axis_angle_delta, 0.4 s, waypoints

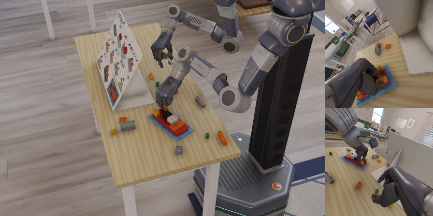R 337 -272 111, -1 38 -92, 89 42 17, 23, tips 15 20 124, 15 74 125, 6 44 74, -10 40 66, -21 39 59. L 426 -66 51, 2 1 -100, -94 -34 -2, 4, tips 15 -33 124, 16 -58 125, 7 -45 63, -10 -42 56, -22 -42 51. Base. Camera 861 1092 1111, -26 -71 -66, -93 36 -2

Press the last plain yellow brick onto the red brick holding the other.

right position: 0.0 0.0 0.0; rotation: -0.78 -0.61 -0.13 0.1; gripper: 2.3; thumb: 0.0 0.0 0.0; index: 0.0 0.0 0.0; middle: 0.0 0.0 0.0; ring: 0.0 0.0 0.0; little: 0.0 0.0 0.0
left position: 0.0 -0.1 -0.4; gripper: 0.0; thumb: 0.2 -1.7 -0.6; index: 0.2 1.6 -0.7; middle: 0.0 0.0 0.1; ring: 0.0 0.0 0.0; little: 0.1 0.1 0.0
base: 0.0 0.0 0.0
